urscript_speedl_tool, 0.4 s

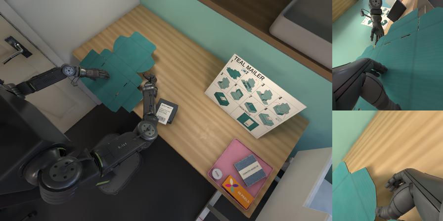R -116 871 564, -57 23 79, 68 67 30, 44, tips 13 11 105, 17 68 105, 3 68 105, -10 68 102, -23 70 92. L -429 921 562, 22 94 24, -97 23 0, 81, tips 12 12 103, 18 -89 104, 3 -91 105, -11 -90 102, -24 -88 86. Base. Camera 1736, 1 94 34, 100 -1 0

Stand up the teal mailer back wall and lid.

speedl(in_tool([0.004, -0.005, 0.025, 0.00, 0.00, 0.00]), a=5) # right
rq_move(116) # right
set_thumb([0.000, 0.000, 0.000]) # right
set_index([0.000, 0.000, 0.000]) # right
set_middle([0.000, 0.000, 0.000]) # right
set_ring([0.000, 0.000, 0.000]) # right
set_little([0.000, 0.000, 0.000]) # right
speedl(in_tool([0.001, 0.000, 0.000, 0.00, 0.00, 0.00]), a=5) # left
rq_move(21) # left
set_thumb([0.000, -0.003, 0.002]) # left
set_index([0.000, 0.000, 0.000]) # left
set_middle([0.000, 0.004, 0.000]) # left
set_ring([0.000, 0.000, 0.000]) # left
set_little([0.000, 0.000, 0.000]) # left
set_base([0.000, 0.000, 0.000])
